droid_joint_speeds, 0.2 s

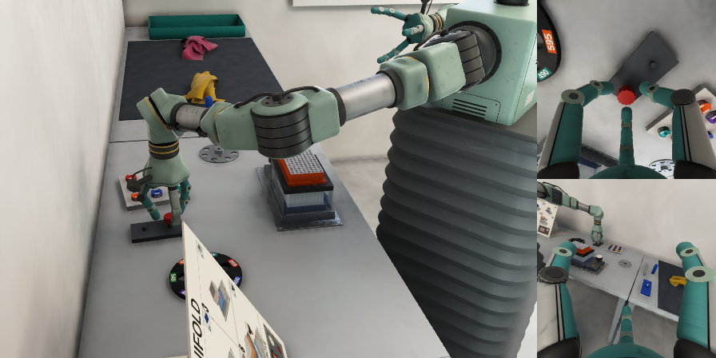R joints 8 38 21 128 -93 84 -131, 396 -208 290, 38 92 -7, 87 -38 -30, 142, tips 0 -82 147, 71 41 147, -71 41 147. L joints 64 70 -72 72 113 -97 -114, 457 578 41, 0 0 -100, 81 58 0, 43, tips 0 29 147, 25 -14 147, -26 -14 147. Torso joints 419. Base. Camera -301 1186 683, 54 -68 -50, -77 -64 2

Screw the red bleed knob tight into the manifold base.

[0.00, 0.00, 0.00, 0.00, 0.00, 0.00, 0.00, 0.00, 0.000, 0.000, 0.000, 0.000, 0.000, 0.000, 0.000, 0.000, 0.000, -0.02, -0.01, 0.00, -0.02, -0.02, 0.03, -0.02, 0.70, 0.000, 0.000, 0.000, 0.000, 0.000, 0.000, 0.000, 0.000, 0.000, 0.000, 0.000, 0.000, 0.00]
